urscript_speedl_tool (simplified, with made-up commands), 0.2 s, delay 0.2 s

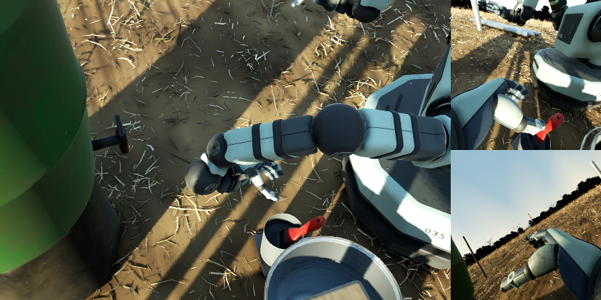R 167 728 1046, -90 -4 -44, -42 -26 87, 81, tips 13 -10 103, 18 89 104, 3 90 105, -11 90 102. L 128 892 559, 76 60 -23, -19 -14 -97, 59, tips 13 -3 105, 18 -75 105, 4 -75 105, -10 -76 102. Camera 1194, 1 81 59, 100 -2 0

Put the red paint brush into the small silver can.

halt
